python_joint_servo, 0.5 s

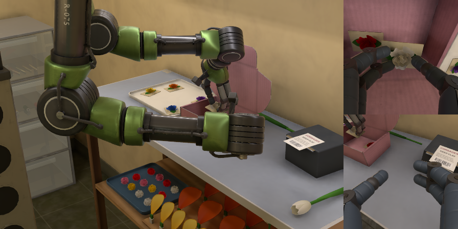R joints 41 -17 103 66 -109 -2, 429 -241 128, 81 43 -40, 50 -86 10, 37, tips 0 -27 145, 12 26 147, -12 26 147. L joints -32 26 61 -46 -104 -61, 577 36 72, 16 13 -98, 1 99 13, 26, tips 0 24 145, 12 -23 146, -12 -16 146. Torso joints 715. Base. Camera -326 -1044 651, 52 76 -40, 81 -58 -4
right.servo_j([0.722, -0.294, 1.791, 1.144, -1.902, -0.027])
right.gripper.move(0.037)
right.move_thumb(0.000, -0.027, 0.145)
right.move_index(0.012, 0.026, 0.147)
right.move_middle(-0.012, 0.026, 0.147)
left.servo_j([-0.554, 0.451, 1.073, -0.800, -1.818, -1.057])
left.gripper.move(0.026)
left.move_thumb(0.000, 0.024, 0.145)
left.move_index(0.012, -0.023, 0.146)
left.move_middle(-0.012, -0.016, 0.146)
torso.move(0.715)
base.move(0.000, 0.000, 0.000)

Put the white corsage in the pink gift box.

right.servo_j([0.723, -0.295, 1.791, 1.144, -1.903, -0.028])
right.move_thumb(0.000, -0.028, 0.145)
right.move_index(0.012, 0.026, 0.146)
right.move_middle(-0.012, 0.026, 0.146)
left.servo_j([-0.533, 0.545, 0.779, -0.773, -1.678, -0.947])
left.gripper.move(0.011)
left.move_thumb(0.000, 0.023, 0.145)
left.move_index(0.012, -0.022, 0.146)
left.move_middle(-0.012, -0.014, 0.146)
